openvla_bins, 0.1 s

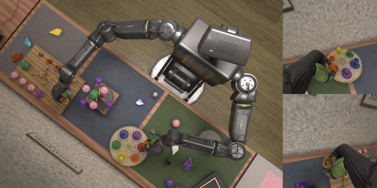R -433 37 1272, 14 49 86, -94 34 -4, 22, tips 15 20 124, 15 68 125, 7 45 62, -11 43 56, -22 42 51. L 33 281 1261, -34 -10 93, 43 -90 6, 11, tips 16 -29 124, 16 -63 125, 7 -45 62, -10 -43 56, -22 -41 51. Base. Camera 1452, 0 -9 -100

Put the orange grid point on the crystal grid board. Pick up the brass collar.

128 128 128 128 128 128 18 128 128 128 128 128 128 128 128 128 128 128 128 128 128 128 119 143 129 128 129 132 0 128 128 128 128 128 128 128 128 128 128 128 128 128 128 128 128 128 128
